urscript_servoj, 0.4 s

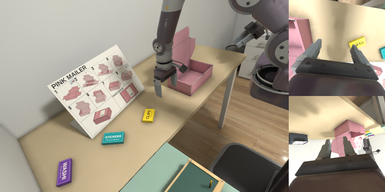R joints 52 36 27 119 -96 -51 -3, 352 -279 158, 54 56 -62, -72 69 0, 40. L joints 8 44 8 108 1 20 -10, 441 238 118, 0 -1 -100, 2 100 -1, 94. Torso joints 757. Base. Camera 12 692 605, 62 -46 -64, -68 -72 -15
servoj([0.9003, 0.6285, 0.4744, 2.0802, -1.6714, -0.8942, -0.0550]) # right
rq_move(146) # right
servoj([0.1355, 0.7756, 0.1346, 1.8831, 0.0239, 0.3459, -0.1798]) # left
rq_move(0) # left
set_torso([0.757])
set_base([0.000, 0.000, 0.0000])

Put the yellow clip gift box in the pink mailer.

servoj([0.9016, 0.6301, 0.4718, 2.0781, -1.6779, -0.8949, -0.0518]) # right
servoj([0.2536, 0.8255, 0.1258, 1.8039, 0.0034, 0.3791, -0.6967]) # left
set_base([0.000, 0.000, -0.0002])
